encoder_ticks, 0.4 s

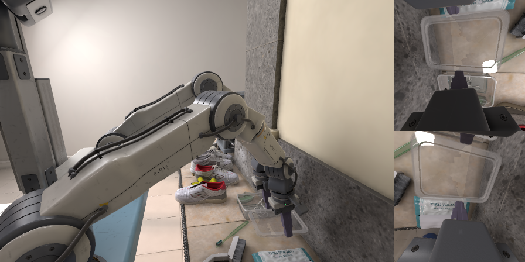R joints -28 61 75 -11 34 -53, 803 61 81, 21 -1 -98, 98 0 21, 0. L joints 1 53 94 -2 20 -88, 803 195 83, 21 2 -98, -98 -1 -21, 0. Torso joints 428. Camera 461 -420 579, 11 96 -27, 99 -12 -3
1733,2746,2898,1923,2433,1440,0,2056,2652,3120,2022,2280,1045,0,428

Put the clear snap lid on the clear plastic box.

1727,2744,2889,1938,2437,1432,0,2059,2646,3122,2049,2286,1017,0,428
